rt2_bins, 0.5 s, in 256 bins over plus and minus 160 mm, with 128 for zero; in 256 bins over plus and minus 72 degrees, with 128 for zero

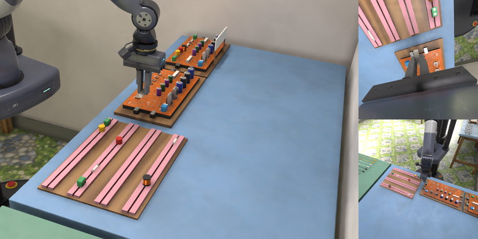R 459 201 99, -1 -1 -100, -98 -20 1, 10. Base. Camera 1107 -740 696, -41 75 -52, 85 52 6

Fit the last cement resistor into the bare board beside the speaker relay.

0 120 173 96 128 128 128 255 128 128 128
